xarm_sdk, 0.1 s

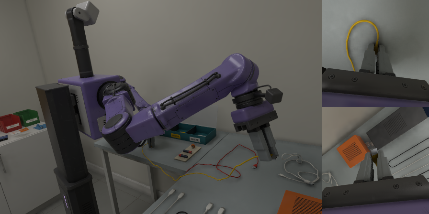R 145 -787 295, -4 -38 -92, -98 21 -4, 14. L 349 -8 15, 0 0 -100, 64 -77 0, 10. Base. Camera -336 -1012 573, 60 76 -26, 76 -64 -12
right.set_servo_cartesian([145.2, -787.3, 295.3, -177.3, -22.2, -102.9])
right.set_gripper_position(125)
left.set_servo_cartesian([348.7, -7.7, 14.5, 179.9, 0.1, 39.7])
left.set_gripper_position(89)
base.move(0.0, 0.0, 0.0)

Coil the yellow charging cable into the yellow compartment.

right.set_servo_cartesian([120.7, -822.6, 314.5, -177.7, -24.7, -104.2])
right.set_gripper_position(4)
left.set_servo_cartesian([354.3, -1.8, 14.4, 179.9, 0.1, 52.7])
left.set_gripper_position(4)
base.move(0.1, 0.0, 0.0)
